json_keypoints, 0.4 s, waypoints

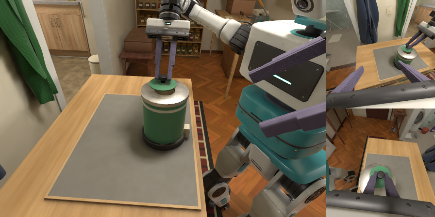R 409 -173 1105, 30 49 -82, 86 -50 1, 27. L 366 144 1209, 60 -49 -63, -57 -82 9, 128. Camera 623 327 1380, -32 -74 -59, -92 38 2
{"right": {"points": [373.0, -232.4, 1202.8, 388.7, -161.4, 1104.6, 428.9, -184.9, 1105.1]}, "left": {"points": [294.2, 203.1, 1285.4, 324.0, 84.0, 1216.1, 408.2, 205.0, 1202.5]}}

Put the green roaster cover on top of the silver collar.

{"right": {"points": [366.8, -235.7, 1196.3, 392.1, -170.4, 1098.3, 409.6, -180.2, 1098.4]}, "left": {"points": [294.0, 202.8, 1285.5, 324.1, 83.9, 1216.0, 408.0, 205.0, 1202.6]}}
